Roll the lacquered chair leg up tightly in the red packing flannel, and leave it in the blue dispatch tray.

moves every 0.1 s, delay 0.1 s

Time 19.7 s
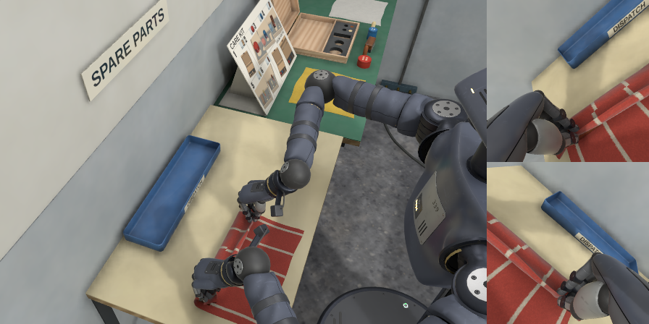C547 R509742422502600500405502530000t515539625i523549625m504548626r487547622l472548610e557683492 L486741370501600500592499460000t516460626i524449626m504451626r488453622l472452609e540695286

R507503497t501507497i498500499m500504499r500508501l499505500 L506503498t500493496i498501499m500496499r499492501l499492501
R503501499t500492499i499513501m500516500r499516501l498516501 L503501499t499508499i499489500m500487500r500485501l499481501
R502500500t500483500i500520500m500520501r499521500l500522500 L502500499t499517499i499485499m500483500r499476501l500480500
R503500499t500481500i500519500m500514500r501516499 L503500499t500520500i499480500m500487500r501484499
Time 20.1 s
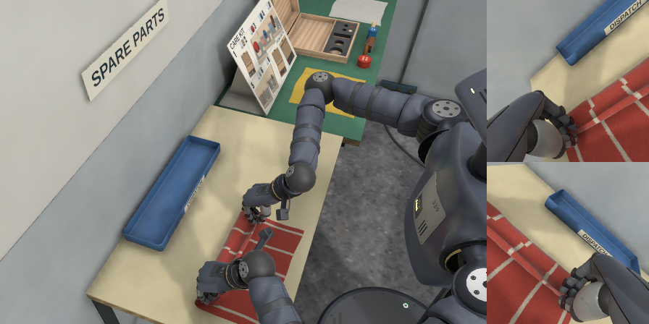C547 R512743421502600500405502530005t515537624i521556626m504557625r487558623l470558610e557684491 L488742369501600499592498460003t515462624i522444626m504443625r487442623l471439611e542696285

R504500499t500489500m500510499r501510499 L504499498t500512500i499487500m500489500r500491499l501493499
R506499498i500504500m500505499l501505499 L506499498i499494500r501497499l501495499
R510499497 L510499496
R514498494 L517498494
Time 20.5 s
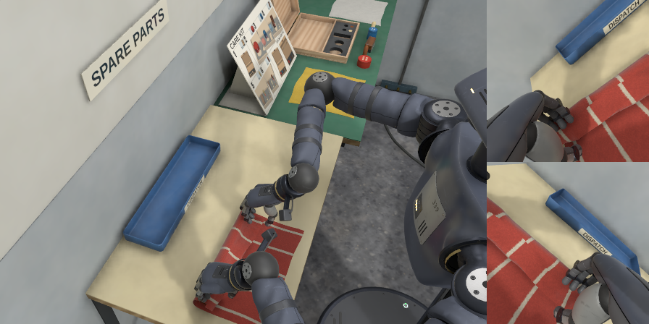C547 R514743420502600500405502530034t515522624i521572626m504571625r487571622l472573609e557684491 L490742368501600500592498460034t515478624i521429625m504430625r488429622l472428609e543696283

R520498492 L524498490
R526497490500500501500 L530500488500500501500
R530498488 L534501487
R529499488501500502500 L534501487501500501500
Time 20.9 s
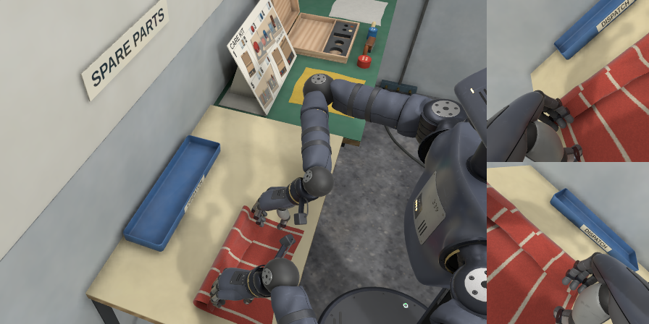C547 R523742416501600500405501530034t515522624i521572626m504571625r487572622l472574609e556685490 L501742364500600500592500460034t515478624i521429625m504429625r488428622l472426609e547696278

R523499490 L528501489501500501500
R516499493e495500493 L520501492
R508500497e497496496 L510501496
hold
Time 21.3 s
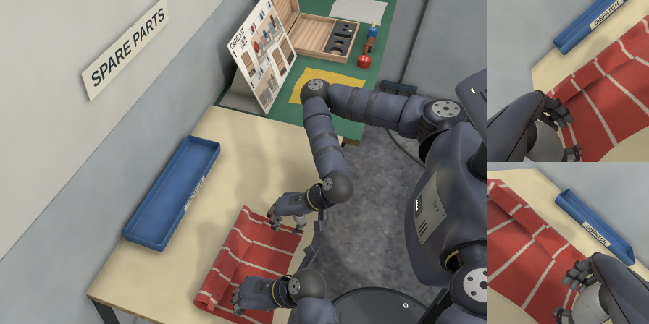C547 R532742412499600500405499530034t515522624i521571626m504571625r487572622l472574609e553686485 L511742359499600501592501460034t515478624i521429625m504429625r488428622l472426609e554696271

hold
R500500500
R500502500 L500502500
R501509500 L500509500
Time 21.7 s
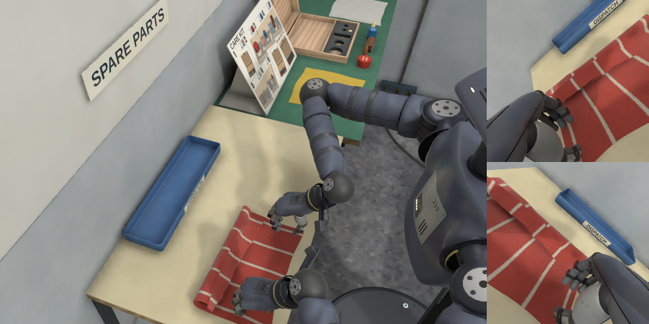C547 R532742413499600500405499530034t515522624i521571626m504571625r487572622l472574609e553685485 L512742359499600501592501460034t515478624i521429625m504429625r488428622l472426609e555695270

R501516500 L501516500
R500518500 L501519500
R500517500 L500517500
R500514500 L500514500e500503501
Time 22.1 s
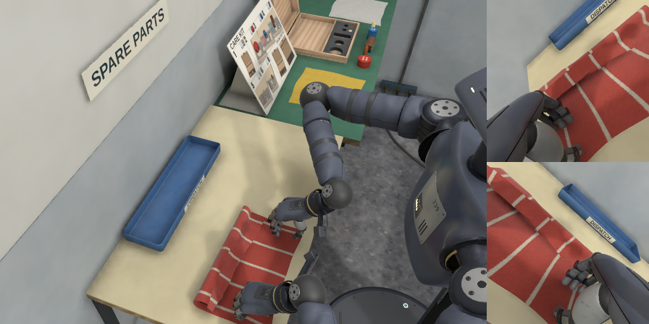C547 R532748413499600500405499530034t515522624i521571626m504571625r487572622l472574609e553688485 L512749359499600501592501460034t515478624i521429625m504429625r488428622l472426609e555698270

R500510500t500505500i500494499m500496500r500495500l500494500 L500509500t500494500i500505500m500505500r500505500l500505500
R498505501 L498504501
R497503501i500494500m500496500r500495500 L496504501i500505500m500505500r500505500l500505500
R494503502500500500500t500505500i500496500m500495500r500495500l500495500 L494504501t501494500i500505500m500506500r500505500l500505500
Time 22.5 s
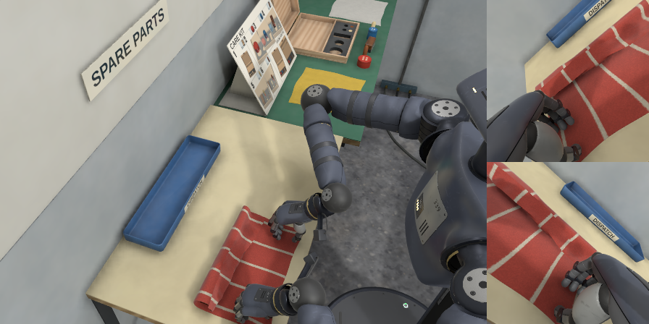C547 R532751412499600500405499530028t515524624i521566625m504568625r487567622l472569609e554690485 L512751360499600501592501460028t514476625i521433625m504433626r488433622l472431609e555698271

R493503503i500496500r500495500l500495500 L494504501t501494500i500505500m500505500r500505500l500505500
R494503503t501505500i500495500m500495500r500495500l500495500 L494504501t501493500i500505500m500506500r500505500l500505500
R495503502t501505500m500495500r500495500l500495500 L495504501t500492500i500505500m500506500r500505500l500505500
R494502502t500506500i500496500m500495500r500495500l500495500 L495503501t500492499i500505500m500506500r500505500l500505500
